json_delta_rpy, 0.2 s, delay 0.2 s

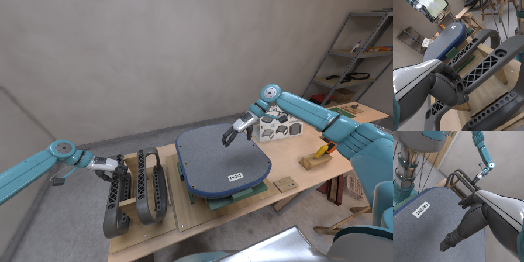R 436 -321 370, 0 0 -100, 0 100 0, 96, tips 15 -12 123, 21 106 124, 4 106 125. L 493 226 248, -2 0 -100, -1 100 0, 34, tips 15 -23 124, 21 -72 125, 4 -72 125. Base. Head -17 41. Camera 102 -25 787, 72 -22 -66, -30 -95 0

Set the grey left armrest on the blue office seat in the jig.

{"left": {"position": {"x": 0.2, "y": 0.0, "z": 27.8}, "grip": 0.20, "thumb": {"thumb_x": 0.0, "thumb_y": 1.0, "thumb_z": 1.0}, "index": {"index_x": -0.4, "index_y": -1.1, "index_z": 1.0}, "middle": {"middle_x": 0.7, "middle_y": -1.4, "middle_z": 1.1}}}
